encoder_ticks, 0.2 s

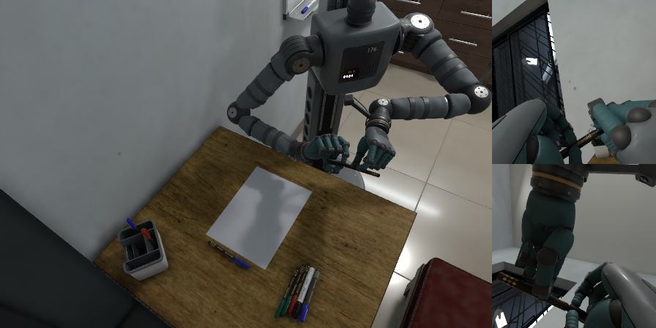R joints -6 49 -25 122 -123 -49 121, 439 -177 989, 98 0 21, -20 40 90, 0, tips 19 36 106, 19 55 108, 7 45 63, -10 43 56, -22 42 51. L joints 75 18 -94 121 -18 -72 116, 451 -140 964, 55 -64 -53, -69 1 -72, 0, tips 18 -36 107, 19 -55 108, 7 -45 63, -10 -43 56, -22 -42 51. Torso joints 623. Camera 885 -458 1656, -61 6 -79, 20 98 -8
1981,2601,1765,3431,650,1495,3421,0,19,36,106,19,55,108,7,45,63,-10,43,56,-22,42,51,2898,2257,980,3421,1849,1232,3372,0,18,-36,107,19,-55,108,7,-45,63,-10,-43,56,-22,-42,51,623

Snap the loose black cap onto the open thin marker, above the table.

1981,2599,1763,3431,649,1495,3420,0,21,54,95,23,38,97,7,45,63,-10,43,55,-21,42,51,2898,2256,980,3420,1849,1232,3372,0,20,-53,97,24,-37,93,7,-44,63,-10,-43,56,-21,-41,51,623
